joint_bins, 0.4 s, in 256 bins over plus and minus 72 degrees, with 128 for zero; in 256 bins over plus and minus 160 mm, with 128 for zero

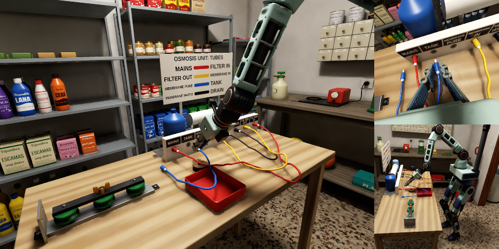R joints 16 48 23 120 38 -37 147, 620 -26 69, 66 -18 -73, -26 -97 0, 14. Torso joints 414. Camera 182 513 379, 64 -70 -30, -75 -66 -4

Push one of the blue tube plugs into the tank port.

129 129 127 125 127 131 126 0 128
